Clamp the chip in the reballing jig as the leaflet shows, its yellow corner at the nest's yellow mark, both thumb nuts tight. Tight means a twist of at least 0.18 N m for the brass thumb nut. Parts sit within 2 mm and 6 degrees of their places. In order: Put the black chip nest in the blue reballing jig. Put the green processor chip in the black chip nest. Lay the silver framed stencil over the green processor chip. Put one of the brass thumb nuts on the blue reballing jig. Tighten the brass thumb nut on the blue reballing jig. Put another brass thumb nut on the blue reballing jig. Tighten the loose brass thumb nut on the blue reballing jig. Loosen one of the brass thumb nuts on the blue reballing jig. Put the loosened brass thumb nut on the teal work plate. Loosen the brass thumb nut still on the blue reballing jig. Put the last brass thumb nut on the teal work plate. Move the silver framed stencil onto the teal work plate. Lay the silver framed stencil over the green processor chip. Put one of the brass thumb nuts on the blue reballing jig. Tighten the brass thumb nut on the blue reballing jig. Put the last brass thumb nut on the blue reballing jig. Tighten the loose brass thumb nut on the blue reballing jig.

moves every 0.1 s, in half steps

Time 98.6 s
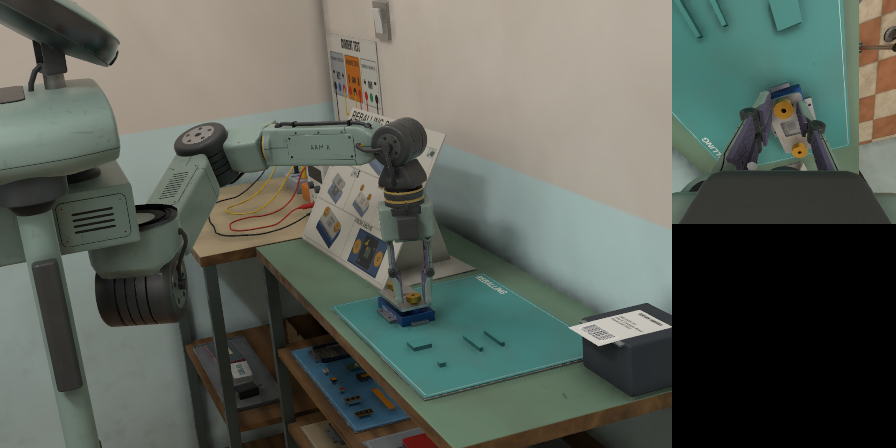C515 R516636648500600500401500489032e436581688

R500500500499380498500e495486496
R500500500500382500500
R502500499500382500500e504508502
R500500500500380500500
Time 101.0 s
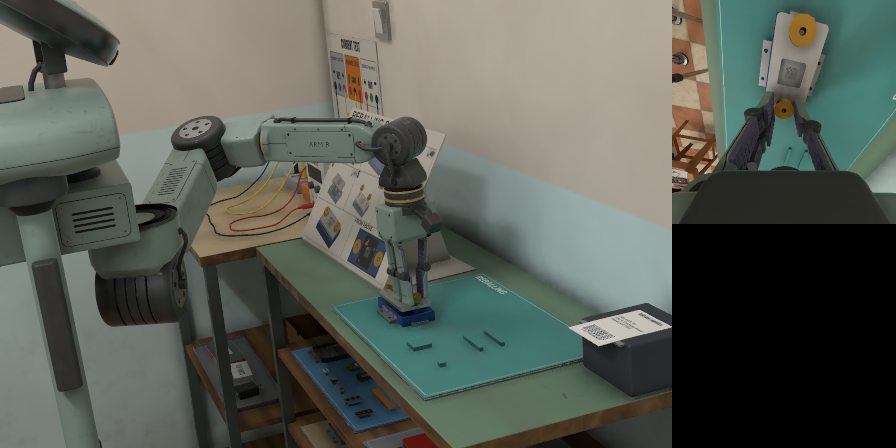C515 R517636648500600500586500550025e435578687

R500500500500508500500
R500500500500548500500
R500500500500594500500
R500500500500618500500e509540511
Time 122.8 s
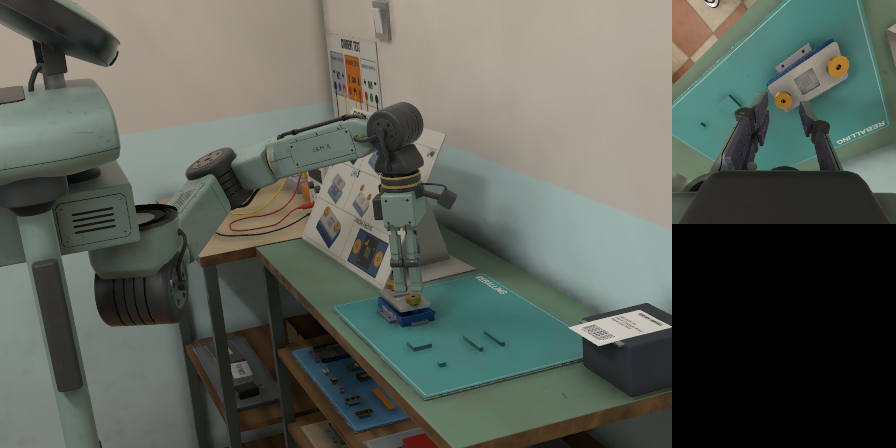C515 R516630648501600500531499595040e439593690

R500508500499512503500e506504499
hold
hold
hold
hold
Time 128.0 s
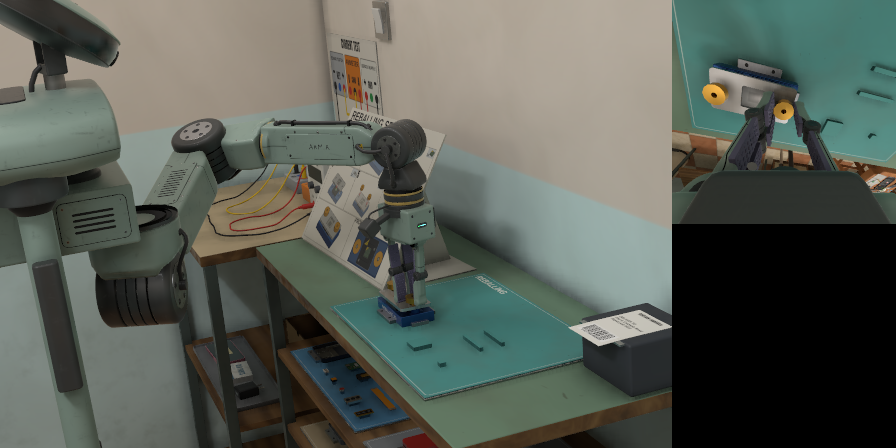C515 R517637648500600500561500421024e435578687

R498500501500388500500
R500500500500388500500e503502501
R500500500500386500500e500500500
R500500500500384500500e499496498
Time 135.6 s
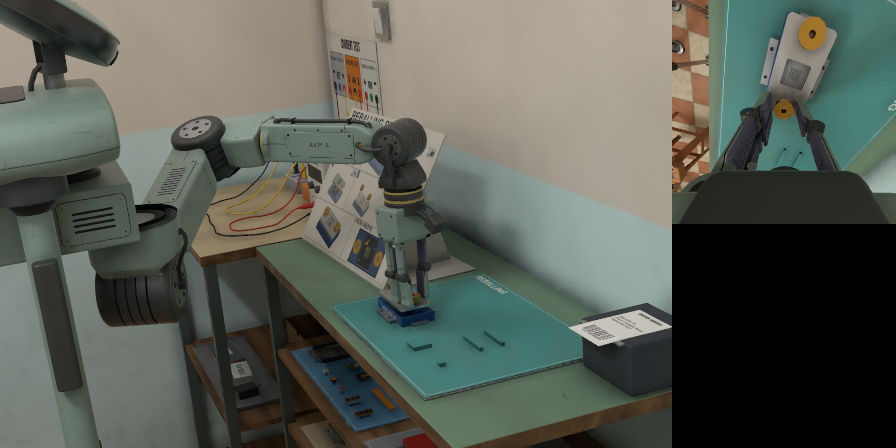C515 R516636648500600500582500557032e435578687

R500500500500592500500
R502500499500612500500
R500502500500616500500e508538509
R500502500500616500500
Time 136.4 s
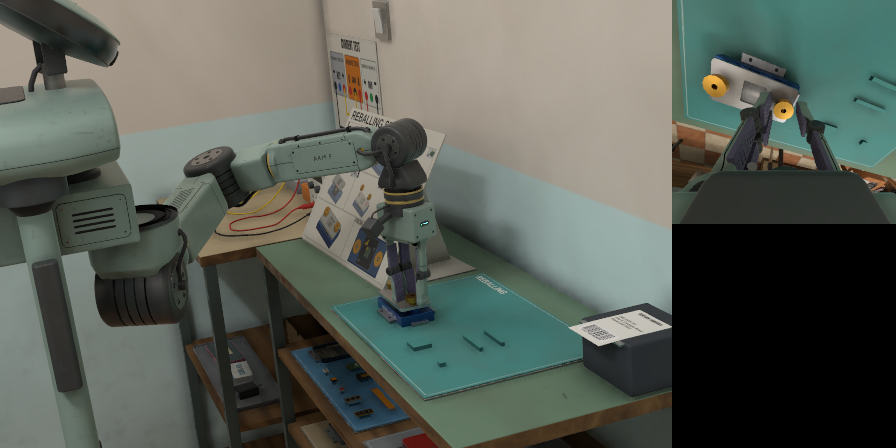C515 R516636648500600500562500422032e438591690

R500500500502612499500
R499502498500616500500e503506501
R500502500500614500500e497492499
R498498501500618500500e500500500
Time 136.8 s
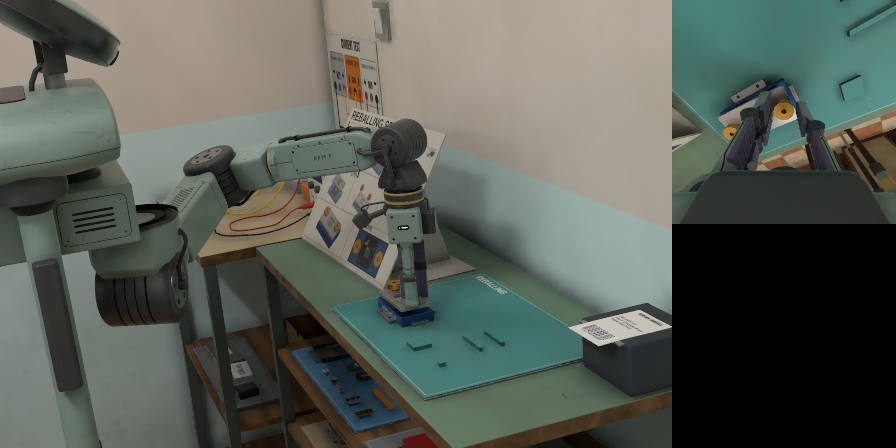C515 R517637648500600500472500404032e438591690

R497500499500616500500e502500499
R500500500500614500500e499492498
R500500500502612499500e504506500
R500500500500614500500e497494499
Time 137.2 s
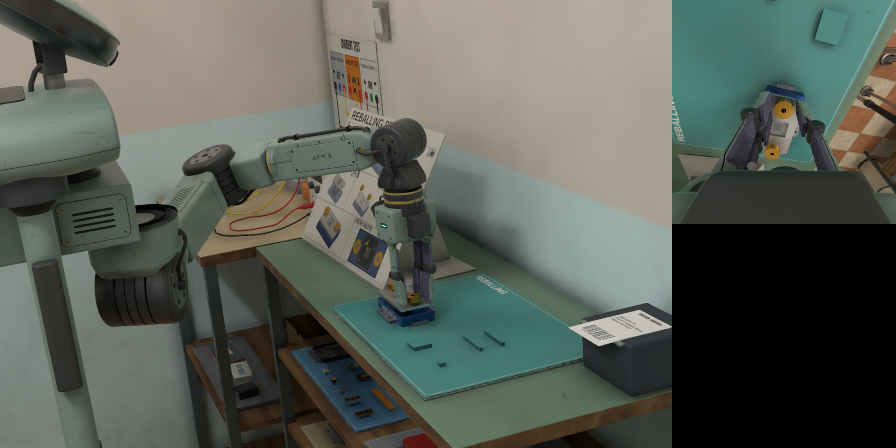C515 R516636648500600500409500458032e438592691

R500500500500614500500e499492498
R498500501500614500500e503508501
R500502500500614500500e503506501
R501502502500616500500e499492498
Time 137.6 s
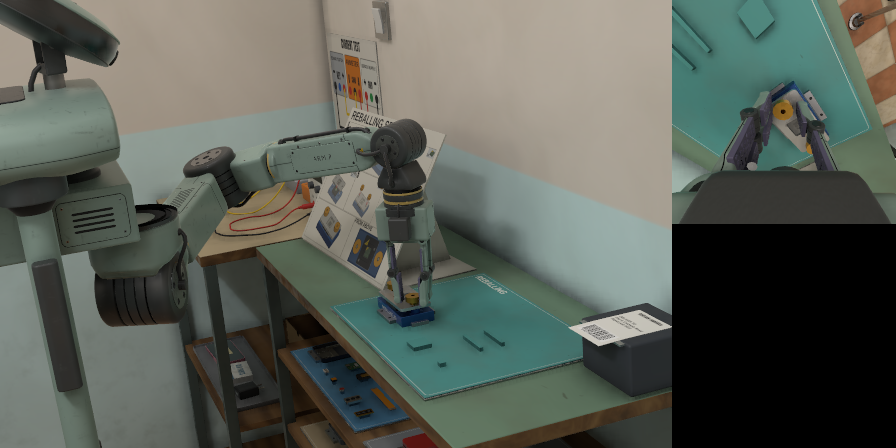C515 R516637648500600500409500541032e438591691

R500498500500614500500
R500498500500616500500e500500500
R502502499500618500500e497492499
R500500500500614500500e498502501
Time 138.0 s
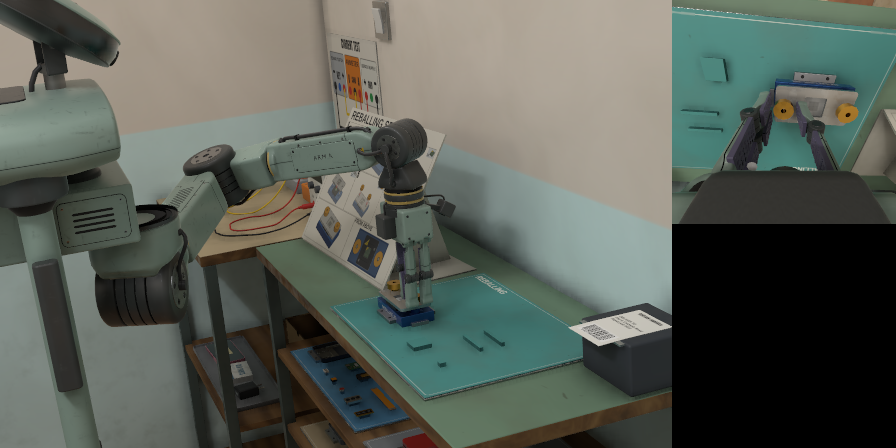C515 R516637648500600500472500596032e438591690

R500500500500606500500
R501500502500568500500
hold
R500500500500504500500
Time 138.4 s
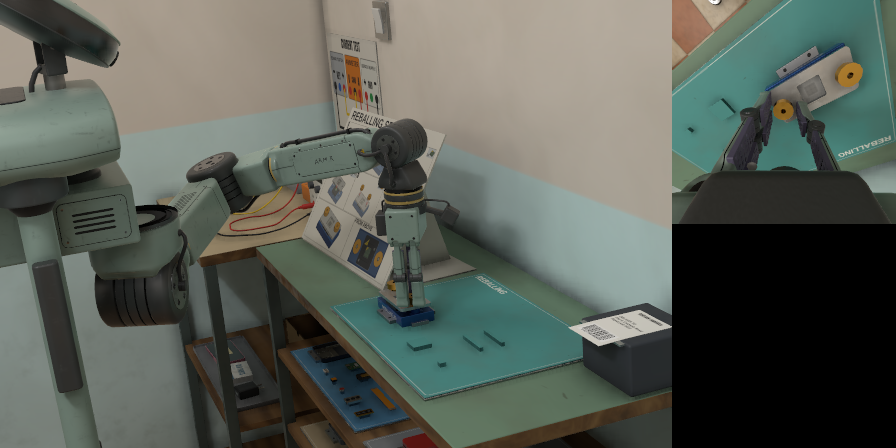C515 R516637648500600500523500597032e439594691

hold
R500500500500500500489
hold
hold
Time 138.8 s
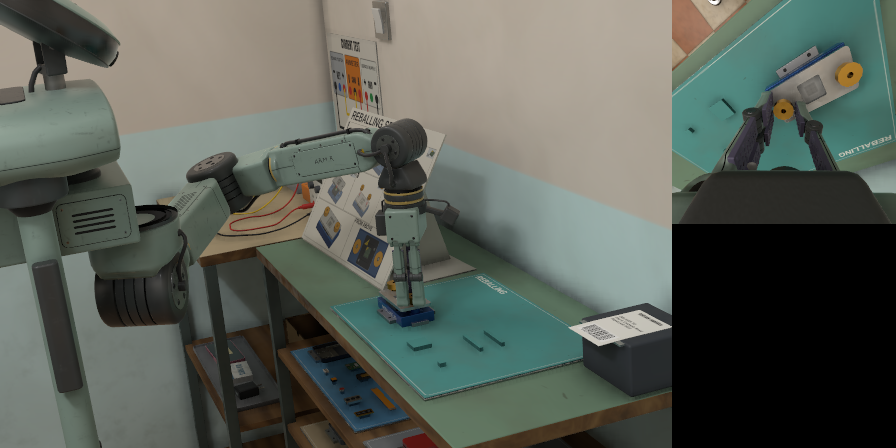C515 R516637648500600500523500597025e439594691

hold
hold
hold
R500500500500492500500
R500500500500452500500e495484499
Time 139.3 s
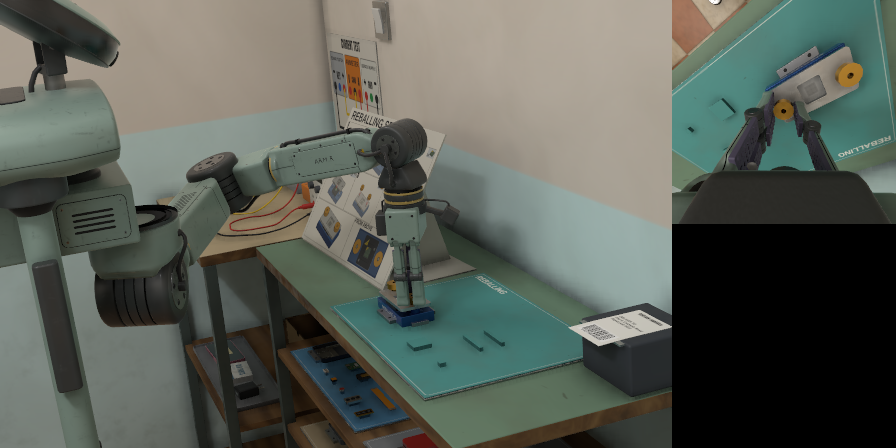C515 R516637648500600500521500598024e439594691

R500500500500410500500
R500500500500390500500e491468496
R500500500500386500500
R500500500500384500500e491466493
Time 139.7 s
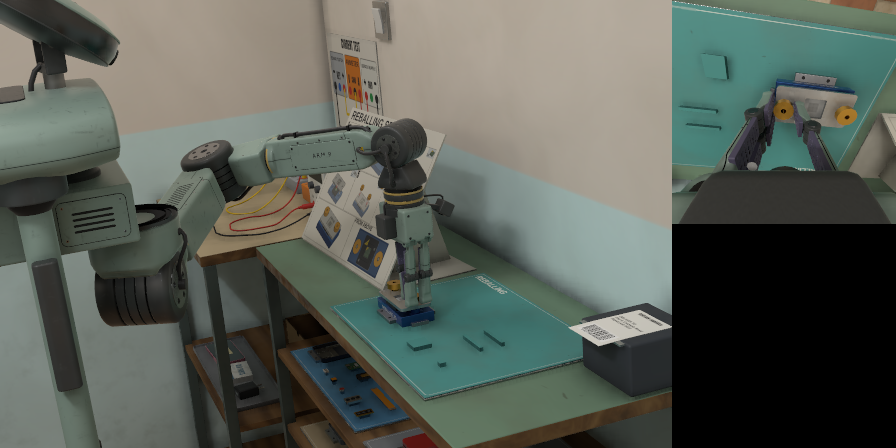C515 R516636648500600500449500586024e437588690

R500500500500384500500e490462492
R500500500500384500500
R500500500502386499500e491460489
R500500500500386500500
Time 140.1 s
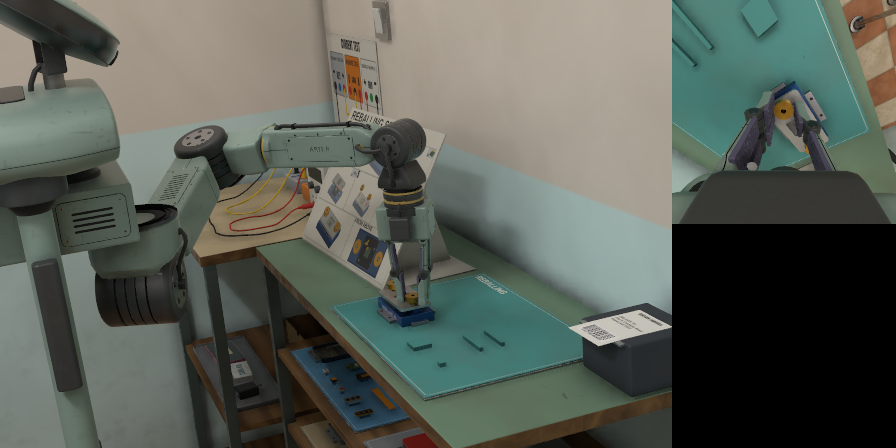C515 R516636648500600500402500518024e435580688

R500500500500382500500e498490497
R500500500500384500500
R500500500500384500500e503504501
R500500500500382500500
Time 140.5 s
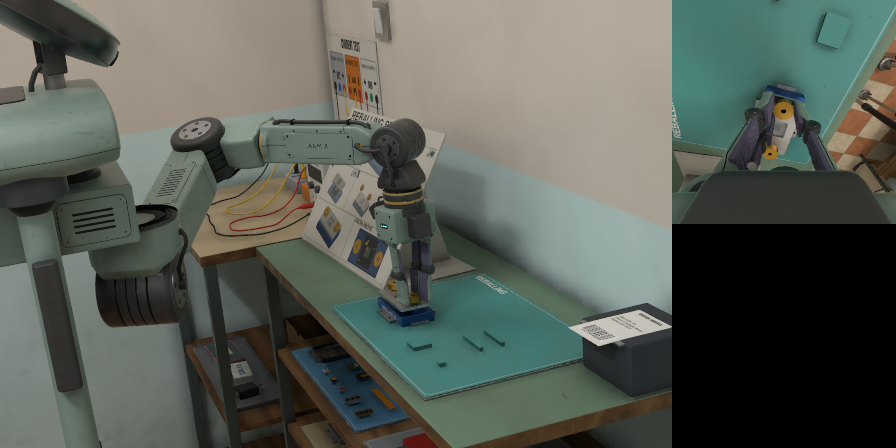C515 R516636648501600500416500446024e435579688

R500500500500386500500e503502501
R500500500500386500500e503504501
R500500500498386501500
R500500500498386501500e502500499
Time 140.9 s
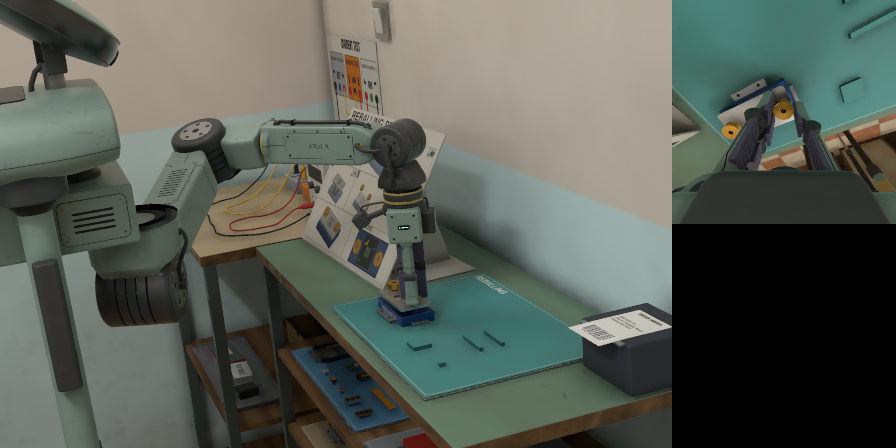C515 R516636648500600500496500400024e435578687

R500500500500384500500e503504501
R500500500500386500500e502510503
R498500501500386500500
R498500501500386500500e501506502
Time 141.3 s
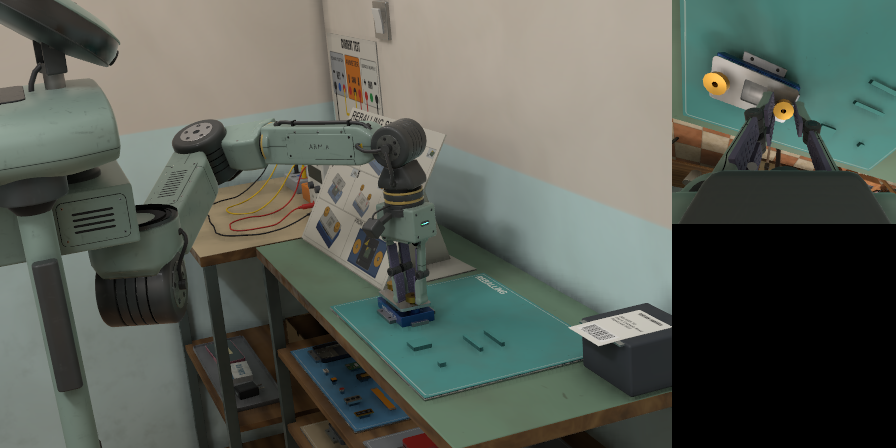C515 R516636648500600500565500424024e435579688

R498500501500382500500
R500500500498384501500e501504502
R498500501500384500500e500500500
R498500501500384500500
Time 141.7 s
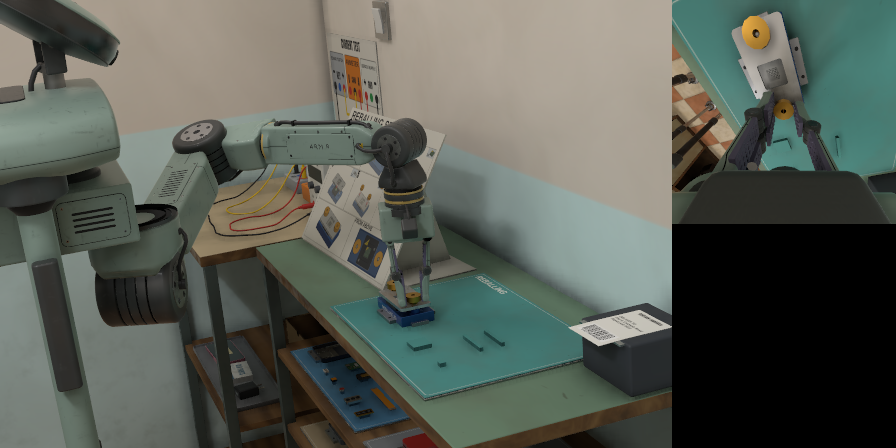C515 R516636648500600500599500511024e435579688

R498500501500392500510
R500500500500432500508e495474491
hold
hold
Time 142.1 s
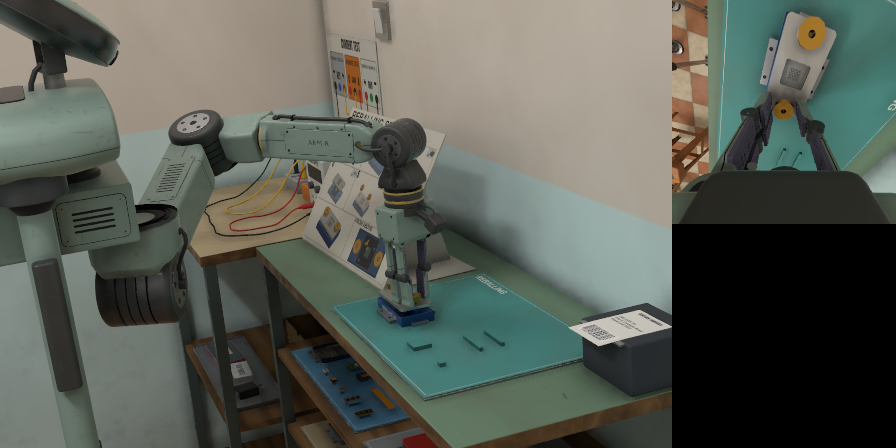C515 R516636648500600500581500559032e434575686

R500500500500508500500
R500500500500548500500
R500500500500592500500e506532510
R500500500500612500500
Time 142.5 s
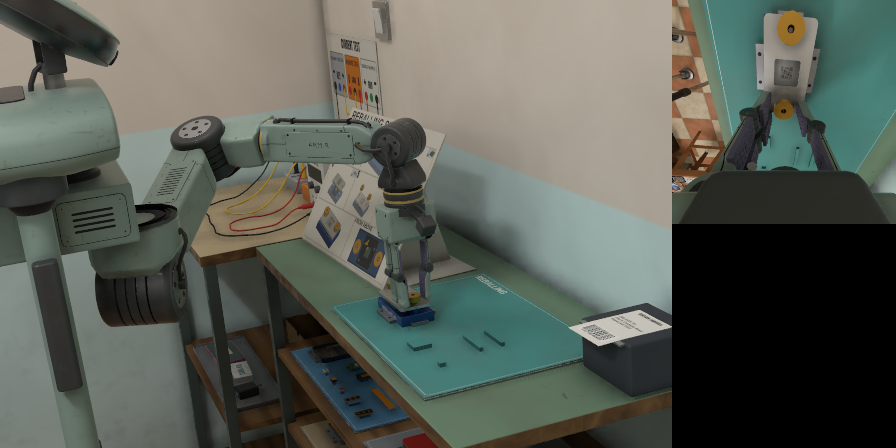C515 R516636648500600500596500528032e435578688

R500500500500614500500e508534509
R500500500500616500500
R500500500500614500500
R502500499500616500500e509532507
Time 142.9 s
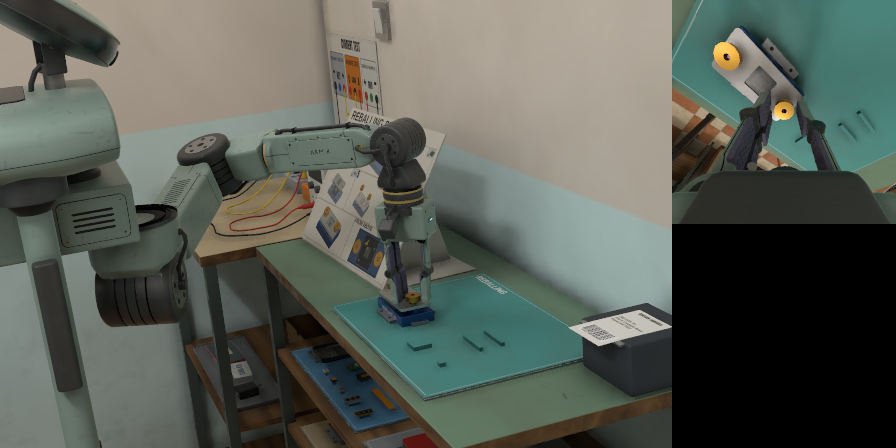C515 R516636648500600500585499447032e436587690

R500502500501618502500
R500500500503614501500
R499500498500614500500e500500500
R500500500500616500500e499490498
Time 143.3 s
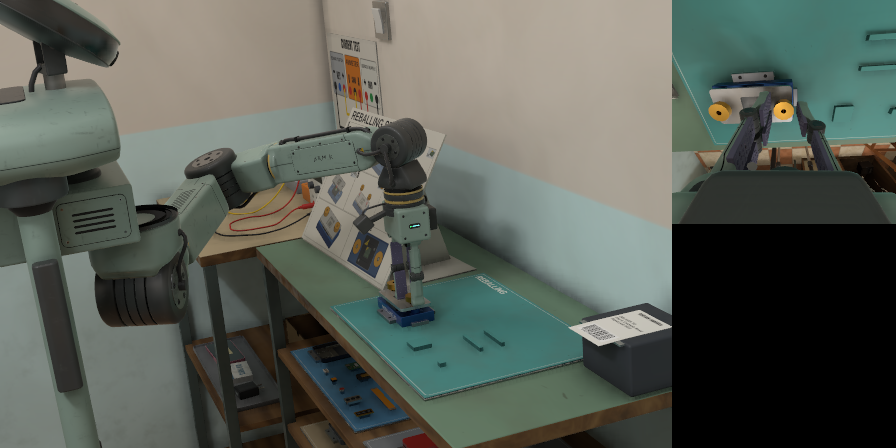C515 R516636648500600500525500403033e438591690

R500500500500616500500e503506501
R500502500500616500500e497494499
R500500500500614500500e497492499
R497498499500614500500e503508501
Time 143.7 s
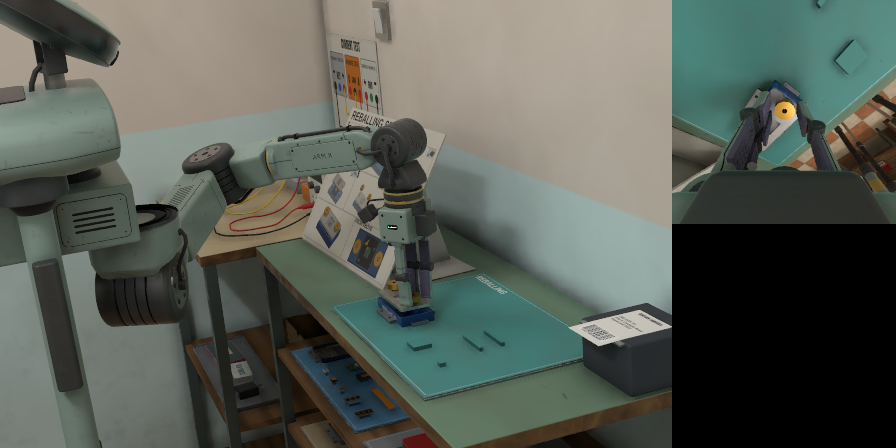C515 R516636648500600500435500424033e438590690

R500500500500618500500e497494499
R501500502500614500500e497494499
R500498500500614500500
R499502498500616500500e500500500
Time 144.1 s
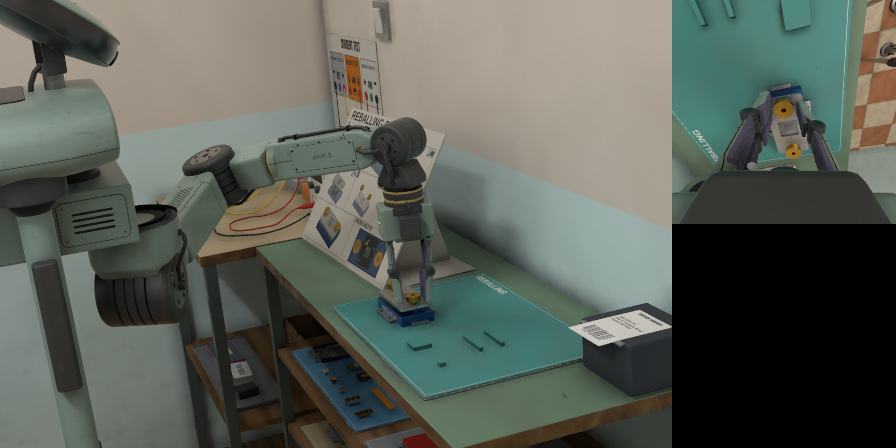C515 R516636648500600500400500500032e438592691

R500502500500616500500e497492499
R498498501502614499500e500502500
R500500500500614500500e497494499
R501500502500614500500e502498499
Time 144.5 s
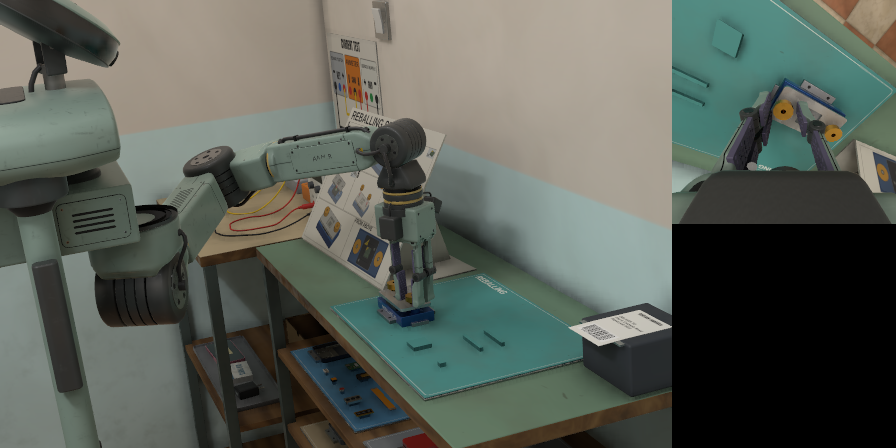C515 R516636648500600500434500576032e438591690

R501500502500614500500e504516502
R500502500500616500500
R500500500500608500500e508526502
R500500500500570500500
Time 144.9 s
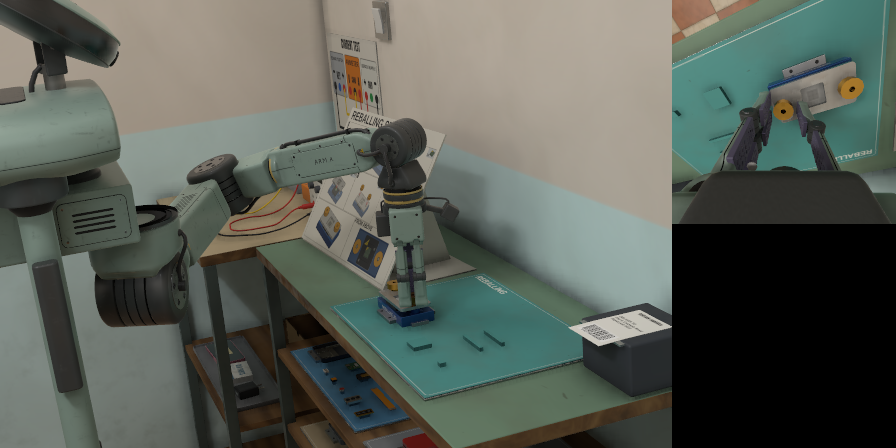C515 R516636648500600500503500600032e439595691

hold
hold
R500500500500500500500
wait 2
R500500500500500500488
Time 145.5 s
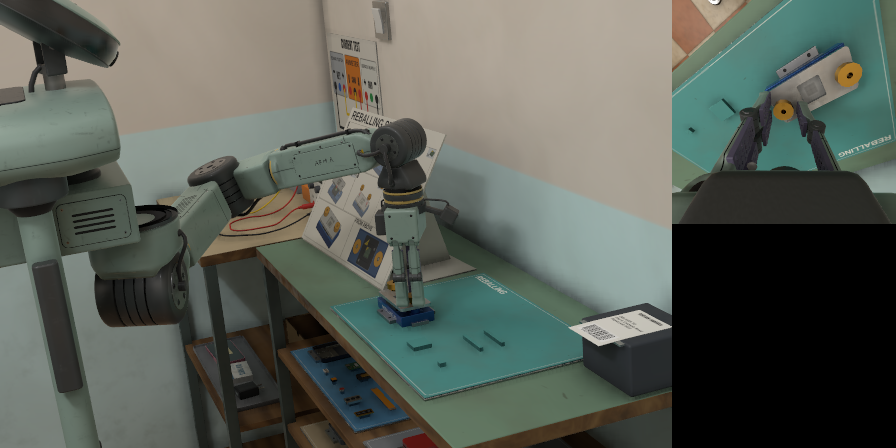C515 R516636648500600500523500597032e439596691

hold
hold
hold
hold
hold
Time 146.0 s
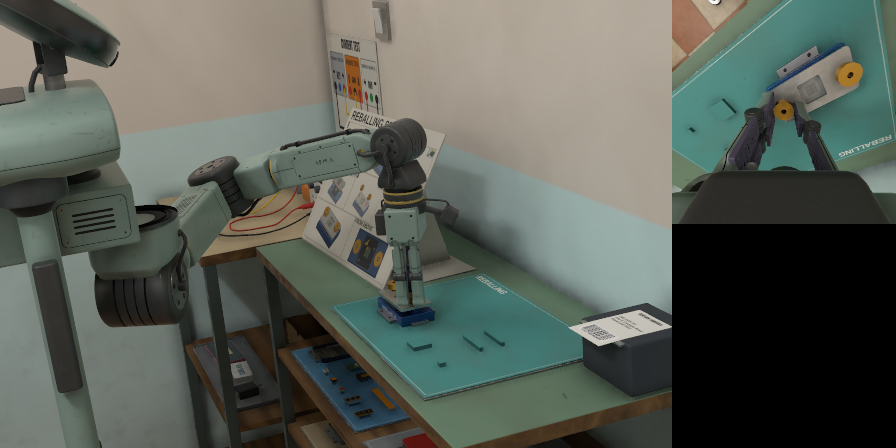C515 R516636648500600500523500597024e439596691

R500500500500492500500
R500498500500452500500e499488498
R500498500500410500500e492474498
R500498500500390500500
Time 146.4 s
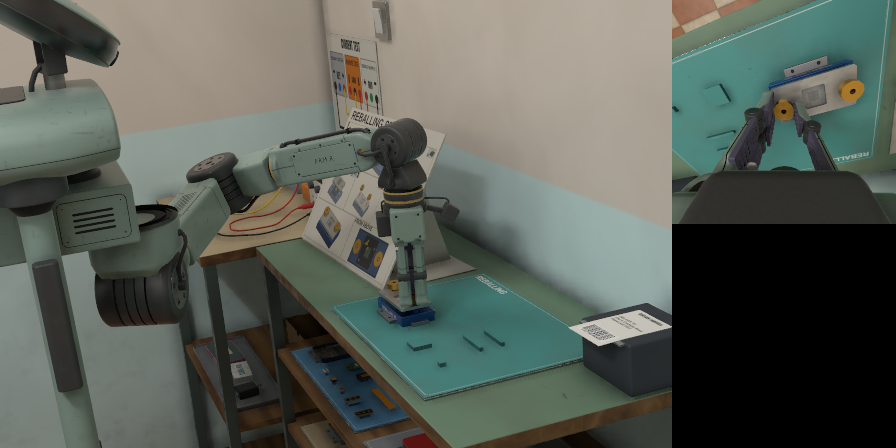C515 R516636648500600500489500599024e439594691

R500498500500386500500e491468496
R500498500500386500500
R500498500500384500500e491464493
R500500500500384500500
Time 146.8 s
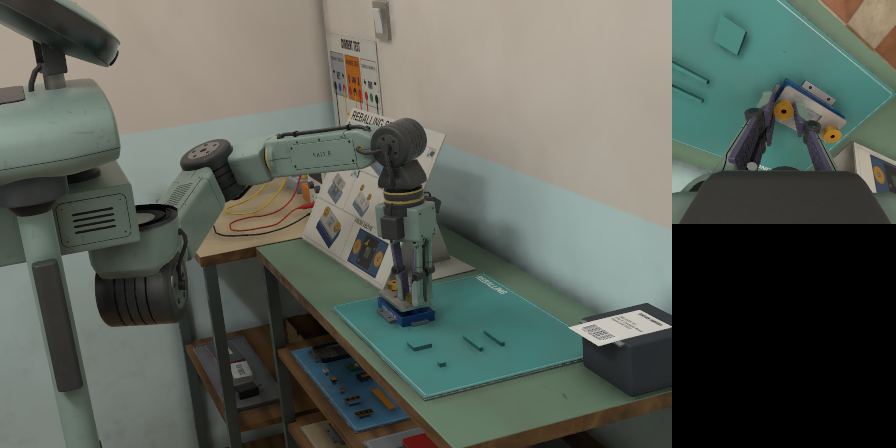C515 R516636648500600500417500556024e437587690

R500498500500386500500e490462492
R498498501500384500500
R498498501500386500500e488458488
R500500500500384500500e496478493
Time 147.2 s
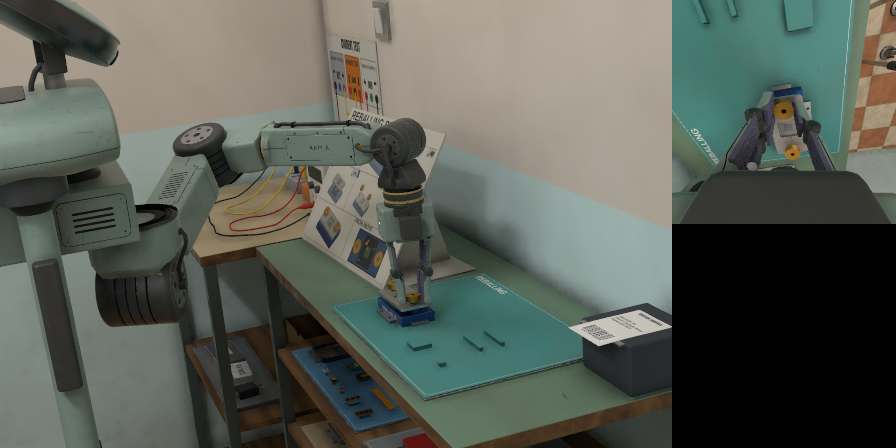C515 R516636648500600500403500476024e435579688

R500498500501384502500e501492497
R500500500500384500500e504510502
R500500500500386500500
R500500500500384500500e500500500
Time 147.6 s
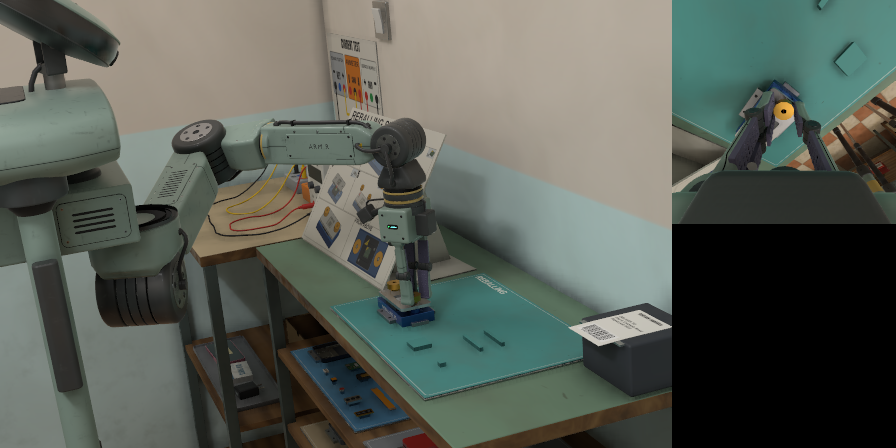C515 R516636648500600500445500416024e435579688

R500498500500384500500e503504501
R500500500500384500500
R500500500500384500500e501504502
R500498500500384500500
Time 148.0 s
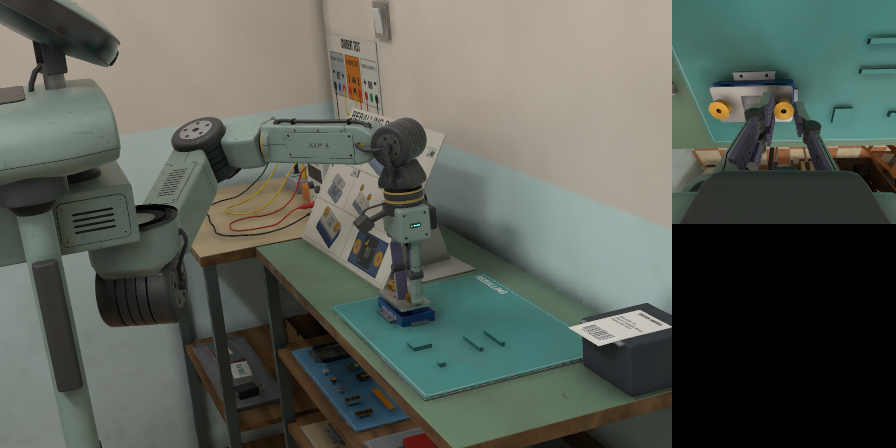C515 R516636648500600500538500408024e435579688

R500500500500384500500e501506502
R500500500500384500500
R500500500500386500500e498502501
R498498501500388500500e498502501
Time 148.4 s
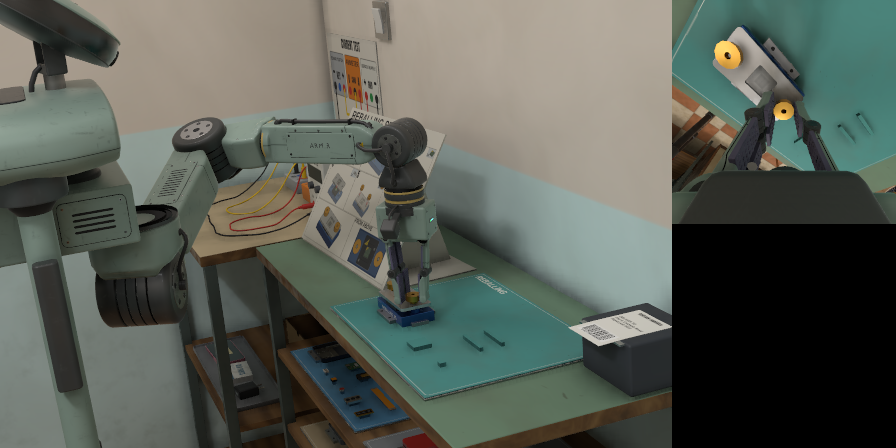C515 R516636648500600500595500468024e435579687

R500500500499384498500
R500500500500386500500e498498501
R500498500500390500500
R500500500500430500500
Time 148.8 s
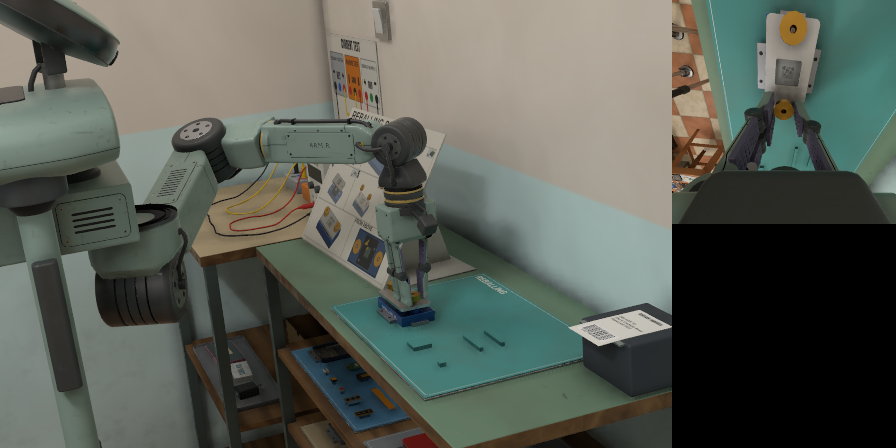C515 R516636648500600500587500549024e435578687

R498500501500474500500
hold
R500500500
hold
hold
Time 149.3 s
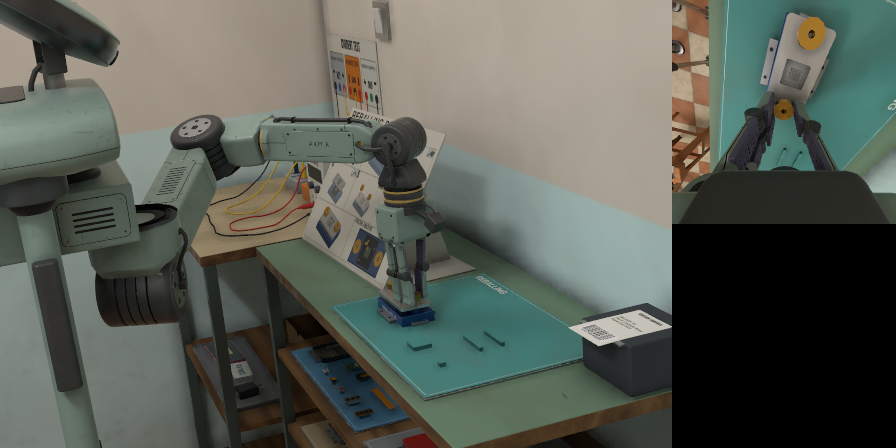C515 R516636648500600500581500558024e435577687

R500498500
R500496500
R500494500
hold
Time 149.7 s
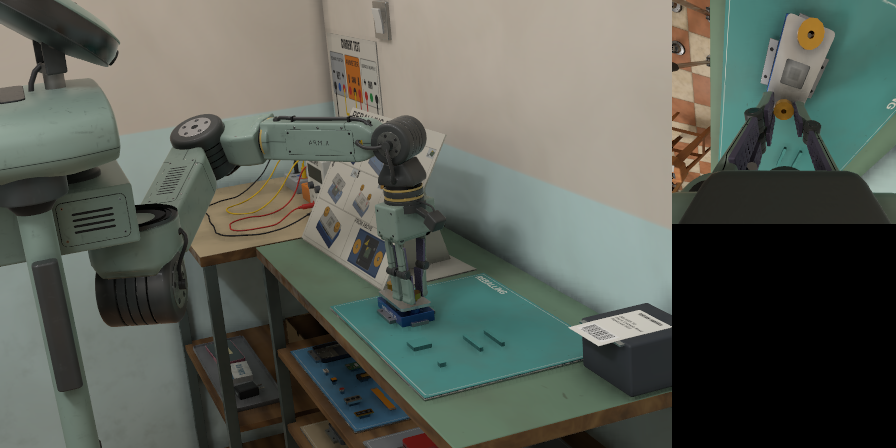C515 R516635648500600500581500558024e435577687

R500498500
hold
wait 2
R500486500
R503476501500504500500
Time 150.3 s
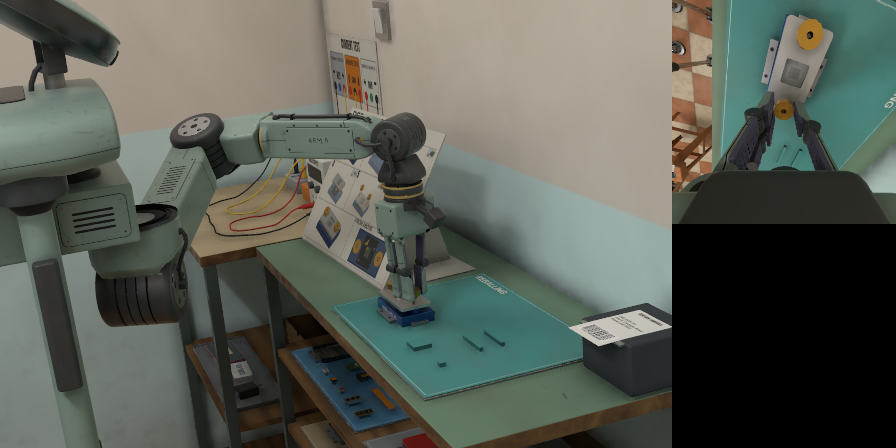C515 R516634648500600500581500558024e435576687

R510472501500526500500
R519476500500552500500
R528486504500580500500
R535496505500602500500e538530501
